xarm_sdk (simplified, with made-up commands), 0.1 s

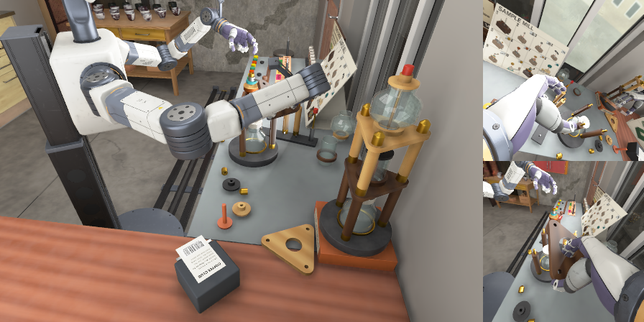R 533 -340 275, -34 39 -86, 64 76 9, 57, tips 15 9 125, 24 82 125, 7 81 125, -10 42 56, -22 42 51. L 597 52 340, -17 -88 -44, -98 12 14, 73, tips 14 -3 124, 24 -91 126, 7 -91 125, -10 -40 66, -22 -39 59. Base. Camera 131 -1068 710, 30 73 -61, 93 -38 0
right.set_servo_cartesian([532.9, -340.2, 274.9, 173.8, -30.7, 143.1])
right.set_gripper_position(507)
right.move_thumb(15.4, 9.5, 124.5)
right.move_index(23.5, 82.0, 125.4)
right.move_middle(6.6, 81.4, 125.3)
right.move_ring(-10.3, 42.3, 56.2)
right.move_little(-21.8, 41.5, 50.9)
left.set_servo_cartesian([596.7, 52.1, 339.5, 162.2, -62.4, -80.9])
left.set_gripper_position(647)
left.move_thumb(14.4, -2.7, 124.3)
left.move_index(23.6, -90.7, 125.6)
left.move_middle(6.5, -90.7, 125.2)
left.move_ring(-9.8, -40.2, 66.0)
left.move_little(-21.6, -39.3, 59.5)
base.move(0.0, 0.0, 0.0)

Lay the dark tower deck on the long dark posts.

right.set_servo_cartesian([532.2, -309.7, 319.2, 171.1, -38.7, 138.7])
right.set_gripper_position(376)
right.move_thumb(16.4, 31.6, 121.7)
right.move_index(23.3, 70.8, 124.3)
right.move_middle(5.7, 69.2, 122.2)
right.move_ring(-10.6, 42.5, 56.1)
right.move_little(-21.1, 40.7, 51.5)
left.set_servo_cartesian([613.2, 38.1, 337.6, 143.7, -66.8, -60.7])
left.set_gripper_position(643)
left.move_thumb(14.5, -2.7, 124.4)
left.move_index(23.6, -90.9, 125.6)
left.move_middle(6.5, -90.9, 125.2)
left.move_ring(-9.9, -40.3, 65.6)
left.move_little(-21.4, -39.3, 59.5)
base.move(0.0, 0.1, 0.0)
